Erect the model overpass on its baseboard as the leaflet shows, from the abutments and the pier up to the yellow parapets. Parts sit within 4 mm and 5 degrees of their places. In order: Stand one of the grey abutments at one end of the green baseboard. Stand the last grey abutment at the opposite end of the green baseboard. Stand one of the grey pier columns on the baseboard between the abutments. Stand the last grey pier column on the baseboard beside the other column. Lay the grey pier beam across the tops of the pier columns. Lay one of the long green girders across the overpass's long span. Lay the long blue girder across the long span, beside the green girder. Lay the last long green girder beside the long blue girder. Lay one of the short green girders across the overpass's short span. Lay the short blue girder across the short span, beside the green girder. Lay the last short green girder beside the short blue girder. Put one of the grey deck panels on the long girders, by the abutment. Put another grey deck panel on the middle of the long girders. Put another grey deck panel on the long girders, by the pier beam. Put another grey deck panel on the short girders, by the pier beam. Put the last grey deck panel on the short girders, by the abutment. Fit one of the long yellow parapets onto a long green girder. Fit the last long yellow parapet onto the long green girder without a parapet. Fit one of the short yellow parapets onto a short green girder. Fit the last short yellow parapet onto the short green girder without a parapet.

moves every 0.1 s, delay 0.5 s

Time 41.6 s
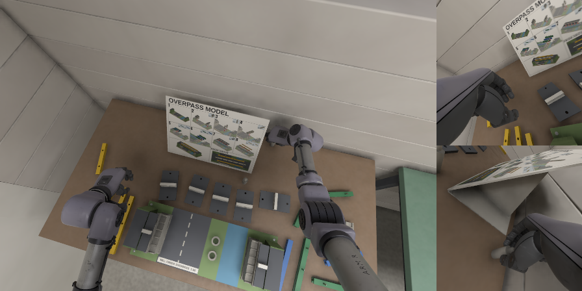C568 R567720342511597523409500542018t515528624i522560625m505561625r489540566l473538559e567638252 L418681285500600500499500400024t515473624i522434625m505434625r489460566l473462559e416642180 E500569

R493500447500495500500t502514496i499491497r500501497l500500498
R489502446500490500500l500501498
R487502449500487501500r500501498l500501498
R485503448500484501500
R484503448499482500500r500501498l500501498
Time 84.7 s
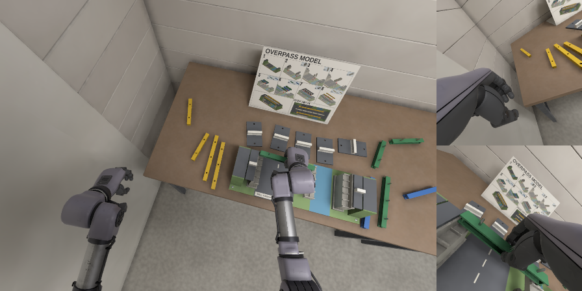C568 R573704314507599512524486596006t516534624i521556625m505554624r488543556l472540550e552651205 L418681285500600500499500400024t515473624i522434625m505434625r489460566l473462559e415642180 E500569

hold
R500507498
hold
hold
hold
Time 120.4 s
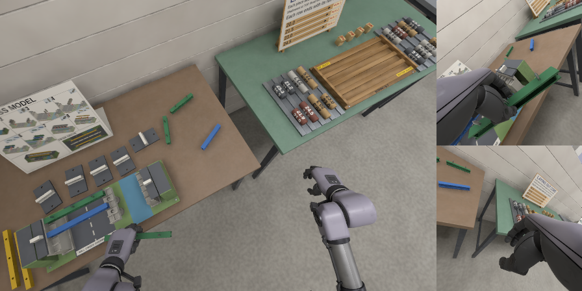C569 R580683286500600500498500600033t515523624i523571626m505571625r489540566l473538559e586644179 L427698240500599511502511401007t515465624i521442625m505445625r488457556l472460551e436620137 E500569

B548539572
B545535566
B540531558
B532524547
B522517533
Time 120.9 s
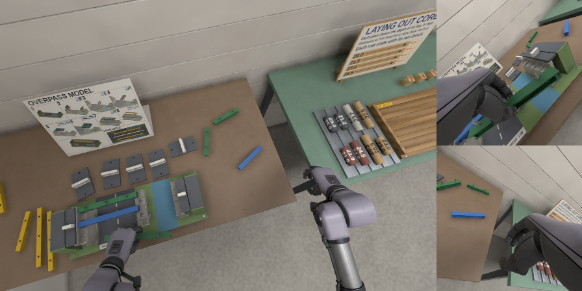C568 R572683291500600500497500600033t515523624i523571626m505571625r489540566l473538559e579644181 L419698242500599511503511401007t515465624i521442625m505445625r488457556l472460551e430619139 E500569

B512509518
hold
hold
hold
hold
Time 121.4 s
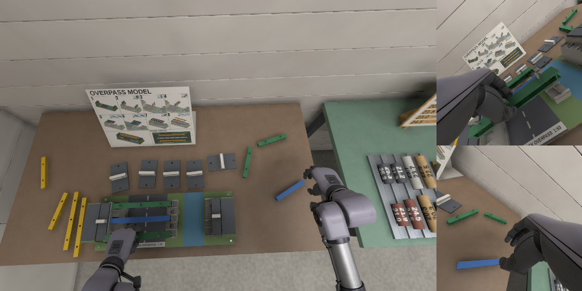C569 R579679286500600500499500600033t515523624i523571626m505571625r489540566l473538559e583641179 L425694241500599511501511401007t515465624i521442625m505445625r488457556l472460551e434616138 E500569

hold
hold
L500509501500502500500
L499518501500503501500
L499518501500503501500
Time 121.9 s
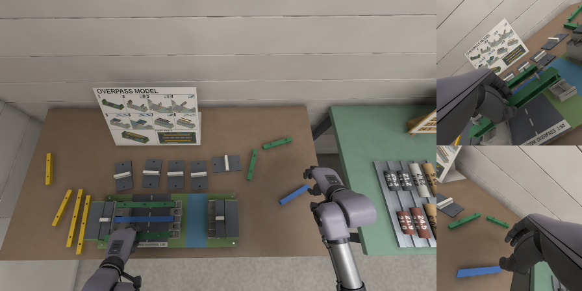C569 R580685284500600500500500600033t515523624i523571626m505571625r489540566l473538559e583646179 L426700240500599511500511401007t515465624i521442625m505445625r488457556l472460551e434621137 E500569

L500513500
L499510501
L499509501
L499508500
L499507499
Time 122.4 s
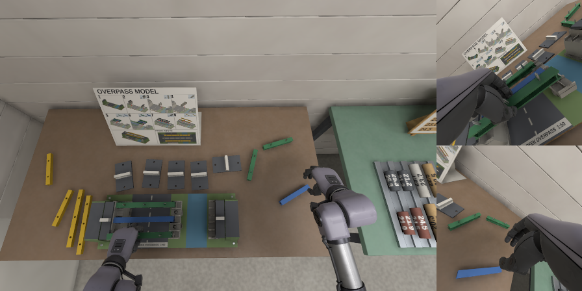C569 R580685284500600500500500600033t515523624i523571626m505571625r489540566l473538559e583646179 L425705240500599511497511401007t515465624i521442625m505445625r488457556l472460551e433623139 E500569

L499508500
L500507500
L500504500
hold
hold
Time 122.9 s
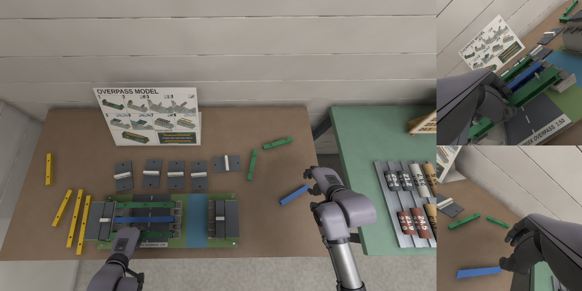C569 R580685284500600500500500600033t515523624i523571626m505571625r489540566l473538559e583646179 L425710240500599511497511401007t515465624i521442625m505445625r488457556l472460551e433626141 E500569

hold
hold
hold
hold
L501500500
L502500500
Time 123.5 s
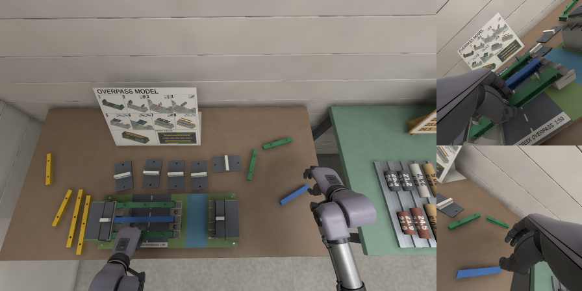C569 R580685284500600500500500600033t515523624i523571626m505571625r489540566l473538559e583646179 L425712240500599511497511401007t515465624i521442625m505445625r488457556l472460551e433627142 E500569

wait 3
R499506510500499500500t500496500i500504499m500504500 Lt501491497i500505498m500505498
R497513521500497500500t500494500i501506499m500506500 L500501500t499500500i500501500m500501500
R494519534500495500500i500505500 Lt500501500i500499500m500499500
R494523541500494500500 L500502500
R493525545500493500500 L499501500t500501500i500499500m500498500
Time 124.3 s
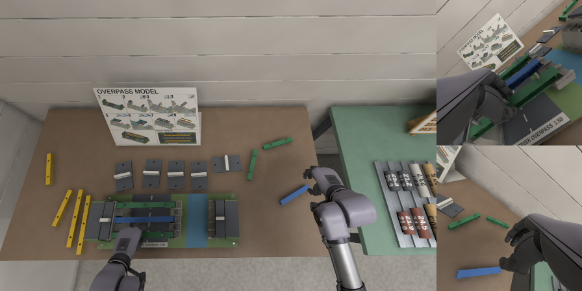C569 R580685284500600500500500600033t515523624i523571626m505571625r489540566l473538559e583646179 L425712240500599511497511401007t515465624i521442625m505445625r488457556l472460551e434627142 E500569

R494525544500493499500 Li500499500
R493526544501494499500 L500500499t500505500i500495500m500494501
R493527546501494500500 L500498500t500510500i501490500m500485500r500502505l500501504
R493526544501493500500 L500491500t500512500m500482500r500503506
R493526545501493500500 L500482501t500506500m500489500r500502508l500501504
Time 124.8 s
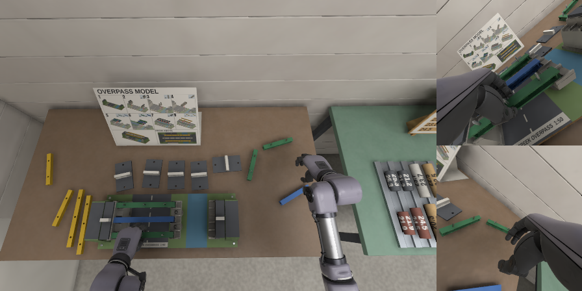C569 R578694299499600500492500600044t515517624i523576625m505576625r489540566l473538559e576652193 L425712240499599511497511401010t515467624i522440625m505444624r488457556l472460551e434627142 E500569

R494525544500494499500 L499469504499500500500t500501500m500498500r500501506l500501504
R494525543500494499500 L497460510498500499500l500501504
R495520536501495499500 L495460521497500499500m500503500l500501504
R496516527501496500500 L492464531497499500500
R498508514 L491473540497499500500l500501501
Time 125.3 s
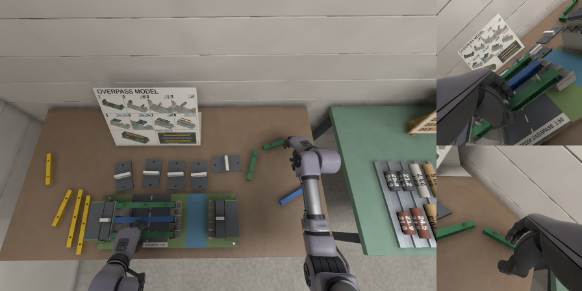C569 R574709324499600500479500598044t515517624i523576626m505577625r489540566l473538559e567654219 L425710240499599511497511401033t515477624i522431625m505428625r489460561l472461554e434626141 E500569

L489481546497499500500
R500501500 L488485548497499500500
L488486548497499500500
L489489548
L489492547498500500500
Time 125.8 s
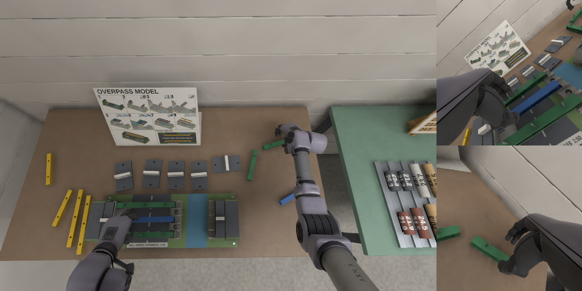C569 R571720342500600499470500595044t515517624i523576626m505577625r489540566l473538559e563647244 L423691250500600507498507400032t515477624i523430625m505430625r489460566l473462559e425626142 E500569

L492500534498499500500
L495507522498499500500
L498508509
hold
L500500500
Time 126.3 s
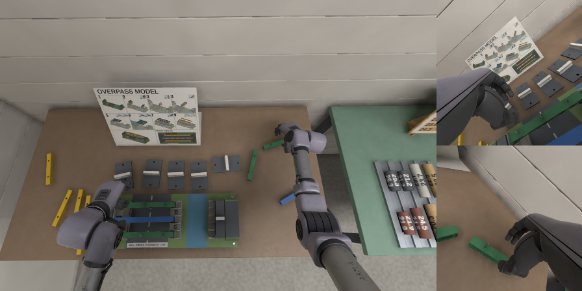C569 R571720343500600500470500595044t515517624i523576626m505577625r489540566l473538559e563646246 L417684276500600502499502400032t515477624i523430625m505430625r489460566l473463559e411641167 E500569

hold
hold
hold
hold
hold
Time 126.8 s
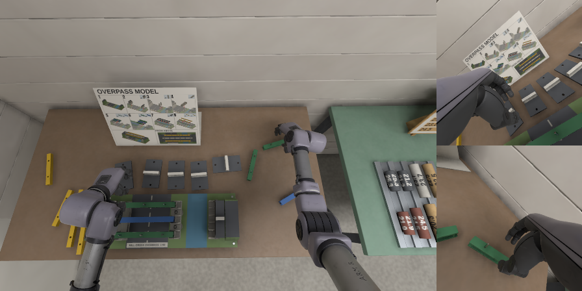C569 R571720342500600500470500595044t515517624i523576626m505577625r489540566l473538559e563646246 L415686284500600499500499400032t515477624i523430625m505430625r489460566l473463559e411646179 E500569

R500500499
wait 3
R500509499t500502500i500498500m500498500
R500518499t500505500i499495500m500495500
R499522499i499495500
R500521500501500499500t500504500i499494500m500495500
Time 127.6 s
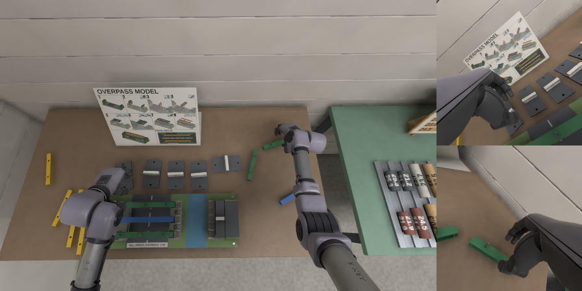C569 R571720342500600500470500595044t515517624i523576626m505577625r489540566l473538559e563646245 L415685284500600499500499400032t515477624i523430625m505430625r489460566l473463559e411646179 E500569

R500517500t500503500i499494500m500495500
R500511500t500503500i499494500m500495500
R500507500t500503500i499494500m500495500
R500506500t500503500i499494500m500495500
R500504500t500503500i499494500m500495500
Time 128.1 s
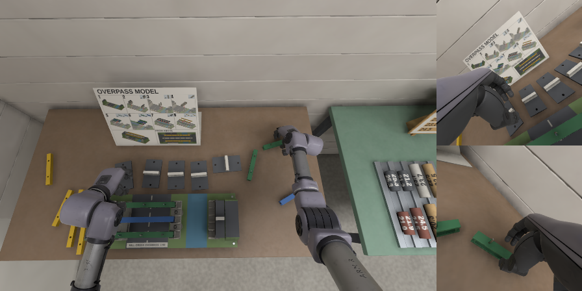C569 R571727342500600500470500595035t515521624i523572626m505572625r489540566l473538559e562645248 L415685284500600499500499400032t515477624i523430625m505430625r489460566l473463559e411646179 E500569

Rt500503500i499494499m500495500
Rt500504500i499494499m500495500
Rt500504500i499494500m500495500
Rt500504500m500495500
Rt500499500i500501500m500495500
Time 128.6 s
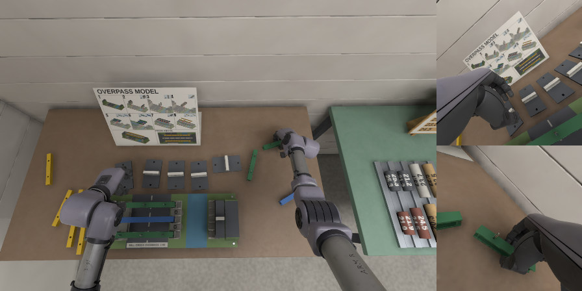C569 R571733342500600500470500595023t515525624i522562626m505565625r489540566l473538559e562642253 L415685284500600499500499400032t515477624i523430625m505430625r489460566l473463559e412646179 E500569

R500499500m500495500
R500497500m500495500
R500493500t500507499i500495499m500499499
R500489500t501517496i499490498m500496497r500500498l500500498
R500482500t502524493i499487496m500493495r500500497
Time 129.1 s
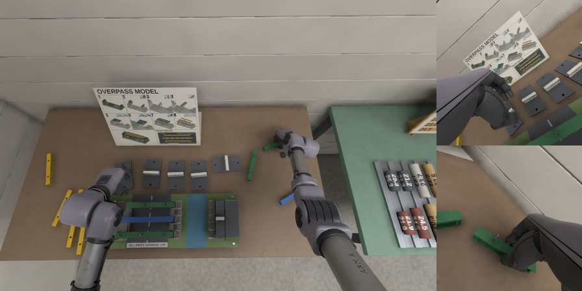C569 R571733342500600500470500595013t515529624i521556626m505557625r489540566l473538559e562642253 L415685284500600499500499400032t515477624i523430625m505430625r489460566l473463559e411646179 E500569

R500475500m500491495l500500497
R500477500i499486495m500490495r500500497
R500482500r500500497l500500498
R500489500l500500498
Rr500500497l500500498
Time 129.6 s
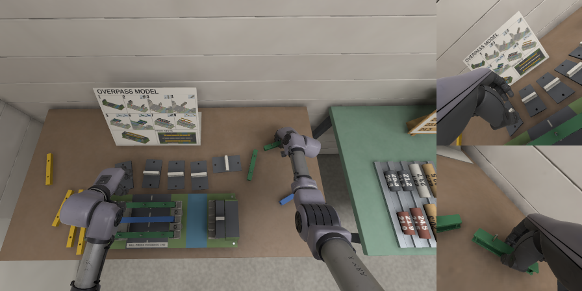C569 R571729342500600500470500595009t515531624i521556626m505554625r489540565l473538558e562644251 L415685284500600499500499400032t515477624i523430625m505430625r489460566l473463559e411646179 E500569

hold
Ri499486494r500501497l500501498
hold
hold
Rr500501499l500501498
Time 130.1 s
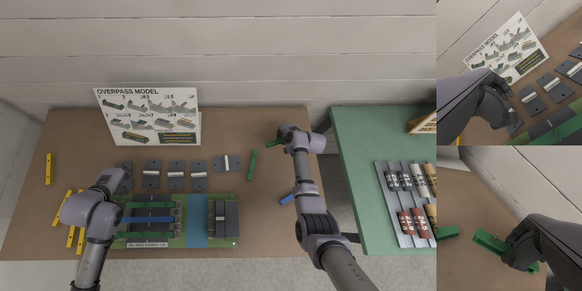C569 R571720342501600501470500595008t515532624i521556626m505554625r489541560l473538555e562647244 L415685284500600499500499400032t515477624i523430625m505430625r489460566l473463559e411646179 E500569

B499505500
B497514500
B495525500
B494536501
B493545501
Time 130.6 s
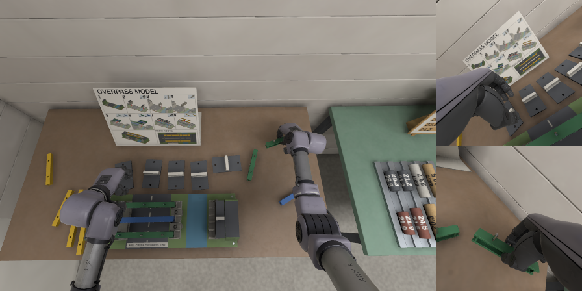C569 R571720342500600500470500595008t515532624i521555626m505554625r488541557l473539553e562647244 L415685284500600499500499400032t515477624i523430625m505430625r489460566l473463559e411646179 E500569

B491553501
B490559501
B489562501
B489565501
B489568501
